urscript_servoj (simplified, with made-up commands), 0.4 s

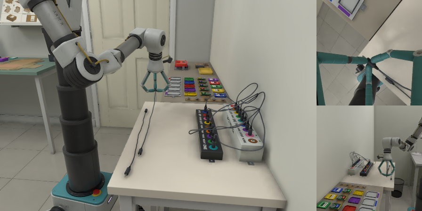R joints 27 4 -72 104 36 -92 153, 326 212 55, -8 29 -95, 28 -91 -30, 9, tips 0 -11 165, 10 5 166, -9 4 166. Torso joints 514. Base. Camera 611 -817 426, -23 90 -38, 97 25 0
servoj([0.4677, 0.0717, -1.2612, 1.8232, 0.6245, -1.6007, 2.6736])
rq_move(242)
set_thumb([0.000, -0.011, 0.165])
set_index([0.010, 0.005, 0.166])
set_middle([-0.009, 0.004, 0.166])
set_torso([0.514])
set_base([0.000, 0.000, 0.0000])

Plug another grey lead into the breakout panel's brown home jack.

servoj([0.6827, 0.0661, -1.2861, 1.8071, 0.7933, -1.7821, 2.4230])
rq_move(255)
set_thumb([0.000, -0.006, 0.162])
set_index([0.000, 0.000, 0.160])
set_middle([0.002, 0.000, 0.160])
